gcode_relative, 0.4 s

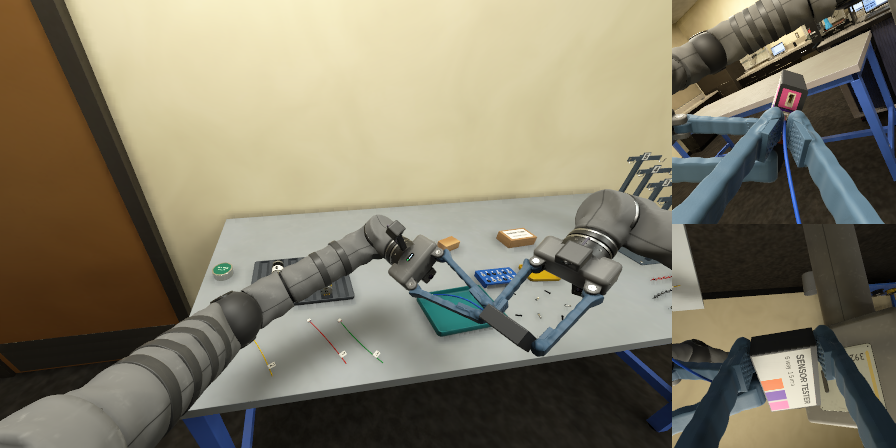R 445 -159 244, -66 56 -51, -66 -75 4, 53. L 443 -103 267, -66 -75 5, -60 50 -63, 3. Camera 106 26 599, 81 25 -53, 30 -96 0

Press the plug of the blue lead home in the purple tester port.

T1 G91 G1 X0.0 Y0.0 Z0.0 A0.0 B0.0 C0.0 S42.8
T2 G91 G1 X0.3 Y2.1 Z0.0 A10.5 B10.8 C0.5 S6.5
